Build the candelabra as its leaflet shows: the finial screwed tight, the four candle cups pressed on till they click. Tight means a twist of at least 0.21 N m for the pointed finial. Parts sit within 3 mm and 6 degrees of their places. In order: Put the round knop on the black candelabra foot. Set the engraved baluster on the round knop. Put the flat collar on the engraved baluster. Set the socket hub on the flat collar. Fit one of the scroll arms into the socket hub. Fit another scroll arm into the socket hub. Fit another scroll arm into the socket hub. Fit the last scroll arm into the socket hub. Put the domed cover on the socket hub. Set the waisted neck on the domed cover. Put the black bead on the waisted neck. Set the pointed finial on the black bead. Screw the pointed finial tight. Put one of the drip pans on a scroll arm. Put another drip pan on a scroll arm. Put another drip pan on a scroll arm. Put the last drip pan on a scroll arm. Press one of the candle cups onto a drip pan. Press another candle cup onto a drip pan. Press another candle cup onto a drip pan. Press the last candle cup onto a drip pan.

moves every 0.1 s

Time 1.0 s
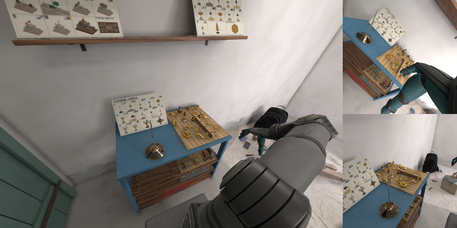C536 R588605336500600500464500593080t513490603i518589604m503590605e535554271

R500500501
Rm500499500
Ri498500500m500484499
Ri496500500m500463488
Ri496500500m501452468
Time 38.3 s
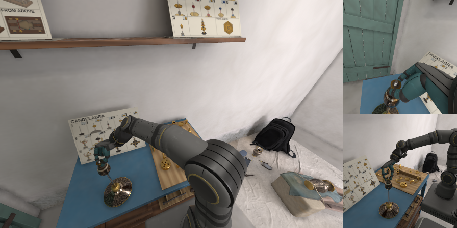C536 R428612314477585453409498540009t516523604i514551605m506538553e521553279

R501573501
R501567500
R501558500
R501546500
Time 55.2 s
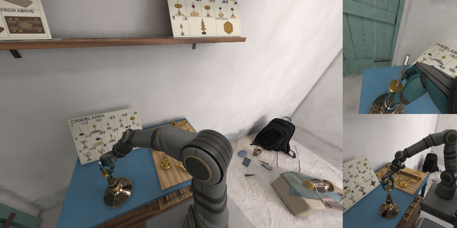C536 R428630314483587454408503539019t513517604i512559605m506538553e520555287

R501535500
R501527500
R501516500
hold
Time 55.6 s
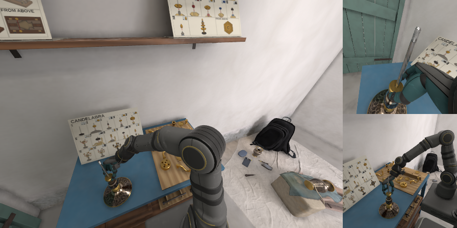C536 R428638314483587454408503539019t513517604i512559605m506538553e519557293

hold
hold
R500501500t501516497i503484496
Rt500505499i501495499
Rt500499500i500501500
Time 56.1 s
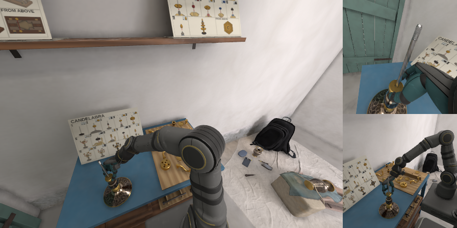C536 R428638314483587454408503539020t512516605i513559605m506538553e519557293

Rt500499500
R501500500t500498500i499502500
Ri500502500
Rt501495500i500506500m500500501
Rt500491500i500512500m500499505
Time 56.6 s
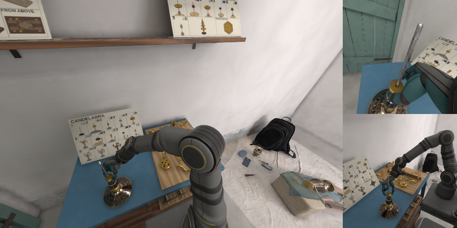C536 R428638313483587454408503539025t512513604i512563605m506538553e519557293

Rt500486500i500515500
Rt500484500i501517500m500500505
Ri501513500m500500505
hold
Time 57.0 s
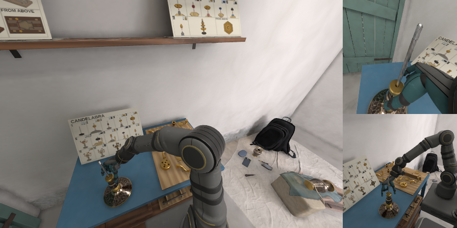C536 R428638313483587454408503539051t512497605i513582606m506537559e519557293

R501497503m499499503
R508488518t500499500
R517479533500498500500m500500501
R529483541501492500500m500500501
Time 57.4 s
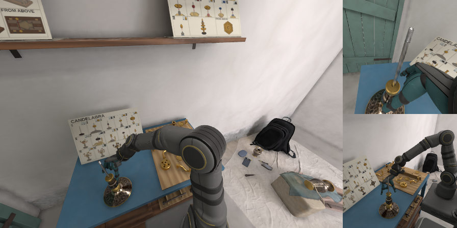C536 R430636317483587454408503539053t512494605i513583606m505537562e520557293

R537494541501484500500
R543508535501479501500
R546517532501476501500
R547522528501475501500
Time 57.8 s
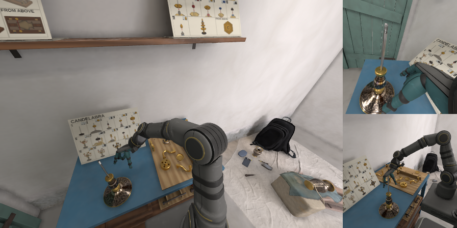C536 R442636328491588453402502522053t512494605i513583606m505537562e523559300

R548524527502475500500
R548524526502474500500
R548524526502475500500
R547524526501474501500
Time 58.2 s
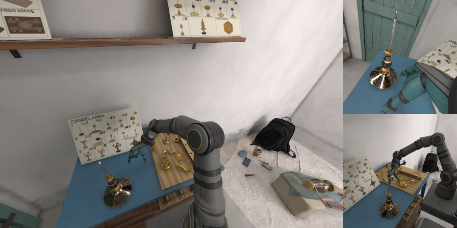C536 R456643337503589454400501495053t512494605i513583606m505537562e526565310

R547525526501475501500
R547525526501474501500
R548525526501475501500
R548524525501475501500
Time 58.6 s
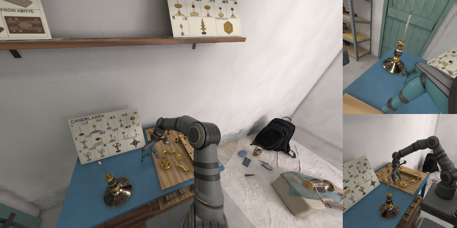C536 R471651345514590458405500469053t512494605i513583606m505537562e528574319

R547524525501475501500
R543522523502477501500
R538520520502479500500
R527514514501486500500
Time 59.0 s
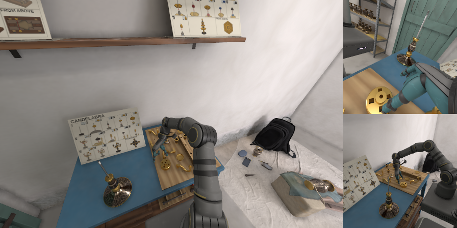C536 R485658352522590464416499446053t512494605i513583606m505537562e529582325

hold
hold
hold
hold
hold
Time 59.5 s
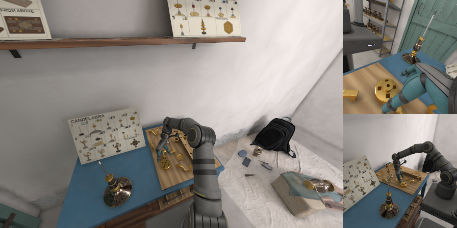C536 R489660354525590466420500440053t512494605i513583606m505537562e529584327

hold
hold
R499499499
hold
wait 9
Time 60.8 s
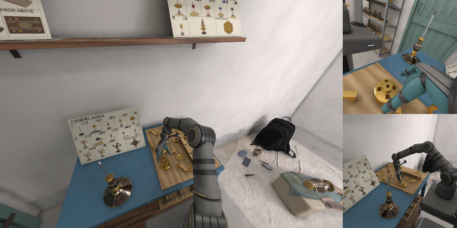C536 R488660354525590466420500440053t512494605i513583606m505537562e529584326

R504509493
R506519487
R507526485
R506526488501500500500
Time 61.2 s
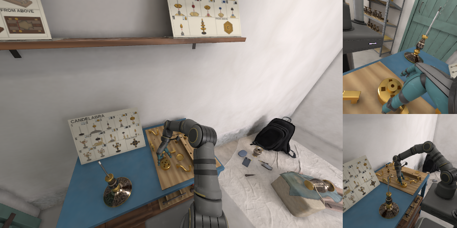C536 R490665351525590465420500441053t512494605i513583606m505537562e530584326

R504523493
R502518496
R501512498
hold
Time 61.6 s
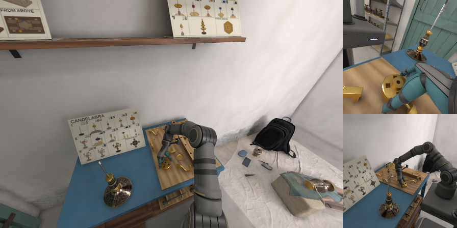C536 R491671349525591466420500441053t512494605i513583606m505537562e531586327

hold
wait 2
Rt500502500i500499500
Rt500504500i500497500
Rt500504500i500498500
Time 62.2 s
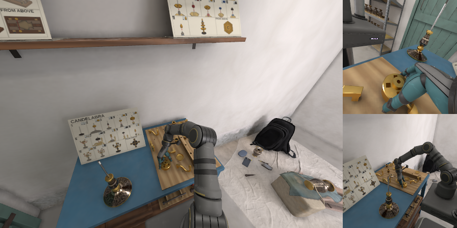C536 R491671349525591466420500440050t513496605i513581606m505537562e531586327

Rt500504500i500505499
Rt500504500
Rt500504500
Rt501500500i500502499
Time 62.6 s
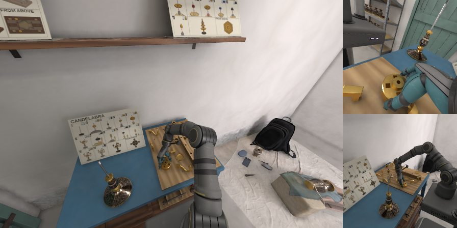C536 R491671349525591466420500440048t513500605i513584606m505537562e531586327

Rt500512501i500488502m500500499
Rt501526499i501474502m500500497
Rt502536496i502466499
R500496500i501470498m500500497
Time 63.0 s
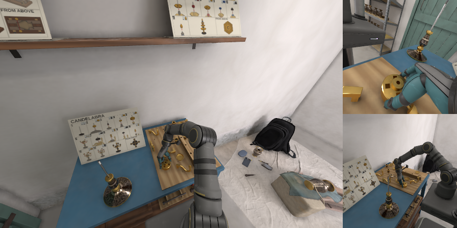C536 R490671349525591466420500440042t512501605i514575607m505537560e531586327

R497479499500503500500t503537495i501472498m500500497
R492459496500507500500t503537495i501474498
R482442490500513500500t503536495i501475498m500500497
R475434486500519500500
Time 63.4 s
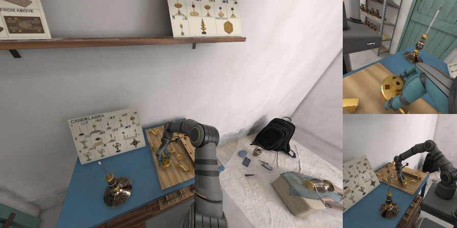C536 R488662348523591465416500445042t512500605i513573608m505537557e531580323

R469434482499522500500
R467435481499524500500t504537496m500500498
R466436480499525500500
R465437479500525500500
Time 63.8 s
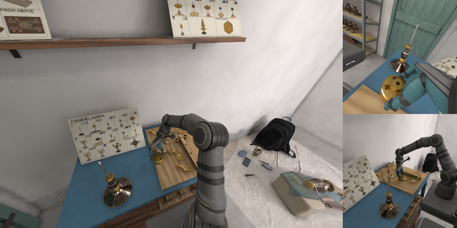C536 R478642343514591461406500467043t512499605i512573608m505537555e531567312

R464438479500525500500t504538495i502476498m500501498
R463439478500524500500
R461441477499525500500
R459444475499525500500
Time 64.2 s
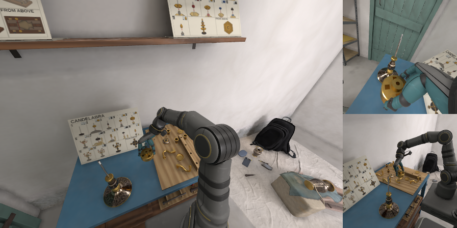C536 R467624336504591459400501492043t512500605i513573608m505538553e528557296

R456447474499525501500
R453451472499524501500
R449456470500524501500
R447461468500524501500
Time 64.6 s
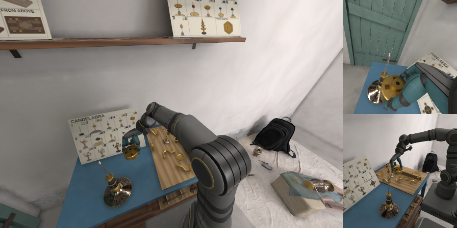C536 R452608327493591459402500518043t512500605i513573608m505538553e523553280

R445466467500524500500
R446471468500523501500
R452481472500520501500
R461491477500515501500
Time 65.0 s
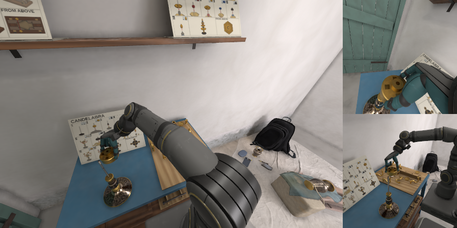C536 R436599317483591462409500542043t512500605i513573608m505538553e521553269

R475497485
R487499493
R495499498
hold
